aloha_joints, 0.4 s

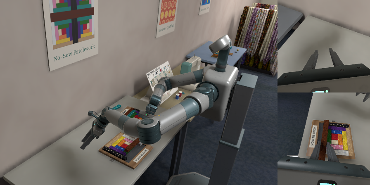R joints 65 -5 -91 102 -129 63 25, 412 312 90, 7 58 -81, 99 -11 0, 26. L joints 78 76 -92 103 -131 63 73, 634 609 132, 48 31 -82, 55 -84 0, 50. Torso joints 744. Base. Camera -167 1520 1106, 40 -79 -46, -87 -48 7
[1.354, 1.326, -1.611, 1.792, -2.281, 1.092, 1.275, 0.39, 1.138, -0.084, -1.592, 1.785, -2.248, 1.103, 0.437, 0.20, 0.744, 0.000, 0.000, 0.000]

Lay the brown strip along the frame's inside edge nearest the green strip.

[1.355, 1.325, -1.610, 1.793, -2.280, 1.093, 1.274, 0.39, 1.107, -0.150, -1.630, 1.691, -2.244, 1.041, 0.375, 0.17, 0.743, 0.000, 0.000, 0.000]
